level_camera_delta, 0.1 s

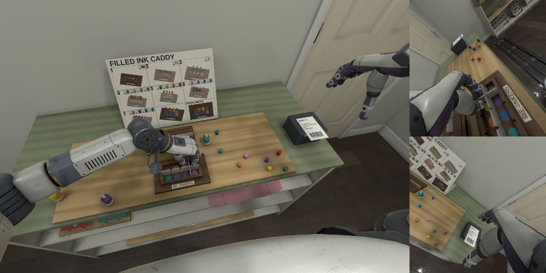R 349 302 348, 0 100 0, -22 0 98, 96, tips 15 -12 123, 21 106 124, 4 106 125, -13 107 122, -28 104 102. L -58 591 333, 4 100 5, -97 5 -24, 9, tips 16 -34 125, 24 -59 126, 6 -58 125, -10 -40 64, -21 -39 59. Base. Camera 1447, 0 80 60, 100 0 0

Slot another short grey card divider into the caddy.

R500500500 L499478504500495501509t499505500i500495500m500494500r500500502l500500500
